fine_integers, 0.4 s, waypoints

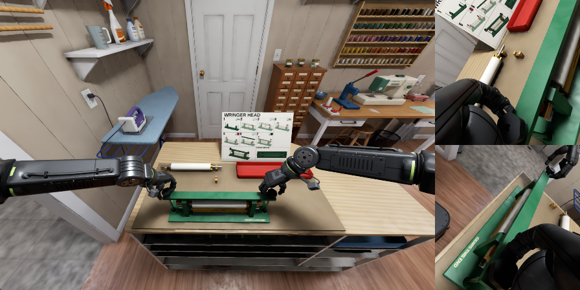R 448 -209 166, -1 -17 -99, 3 99 -17, 40, tips 13 13 104, 20 65 105, 5 66 105, -9 34 53, -18 32 48. L 447 202 166, -14 9 -99, -85 50 17, 41, tips 12 -12 104, 20 -66 106, 5 -66 106, -9 -34 55, -18 -33 49. Base. Camera 138 1 669, 76 1 -65, 1 -100 0
44808,-20947,16555,-452,-31247,2605,4013,1254,1282,10421,1991,6550,10541,517,6560,10532,-863,3436,5270,-1801,3245,4776,44661,20157,16570,15179,-26498,-2303,4079,1234,-1242,10441,1987,-6587,10556,517,-6574,10577,-876,-3374,5451,-1836,-3343,4860,0,0,0

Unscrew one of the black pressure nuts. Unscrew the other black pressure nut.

44861,-20873,16604,-15196,-26578,2064,4032,1262,1269,10422,1988,6532,10542,516,6530,10539,-866,3446,5414,-1780,3244,4912,44936,20163,16601,513,-31300,-2470,3986,1234,-1342,10441,1989,-6566,10557,517,-6578,10572,-876,-3384,5521,-1775,-3301,4961,16,-8,-1
